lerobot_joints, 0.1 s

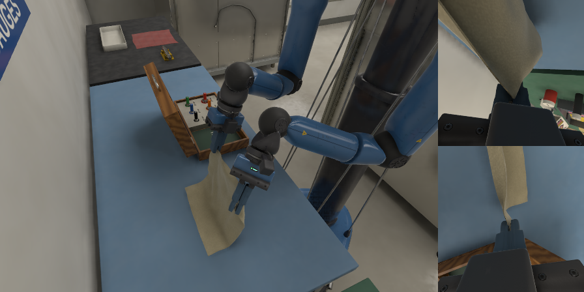R joints -20 1 121 -5 -101 -66, 471 -91 163, 35 5 -93, 93 -11 35, 2. L joints -28 1 112 -33 -85 -110, 523 113 158, 61 28 -74, -64 73 -25, 6. Torso joints 754. Base. Camera 716 393 691, -34 -64 -69, -88 48 -1
{"right_j1.pos": -20.1, "right_j2.pos": 0.9, "right_j3.pos": 120.9, "right_j4.pos": -4.6, "right_j5.pos": -101.4, "right_j6.pos": -65.8, "right_grip.pos": 3, "left_j1.pos": -28.4, "left_j2.pos": 0.5, "left_j3.pos": 112.1, "left_j4.pos": -32.7, "left_j5.pos": -84.9, "left_j6.pos": -110.1, "left_grip.pos": 6, "t1.pos": 753.6, "forward.pos": 0.0, "left.pos": 0.0, "turn_left.pos": 0.0}

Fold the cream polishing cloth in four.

{"right_j1.pos": -22.1, "right_j2.pos": -3.8, "right_j3.pos": 121.9, "right_j4.pos": -3.8, "right_j5.pos": -100.2, "right_j6.pos": -63.8, "right_grip.pos": 0, "left_j1.pos": -30.8, "left_j2.pos": -5.4, "left_j3.pos": 113.8, "left_j4.pos": -34.0, "left_j5.pos": -82.4, "left_j6.pos": -105.7, "left_grip.pos": 4, "t1.pos": 753.6, "forward.pos": -0.1, "left.pos": -0.1, "turn_left.pos": 0.0}
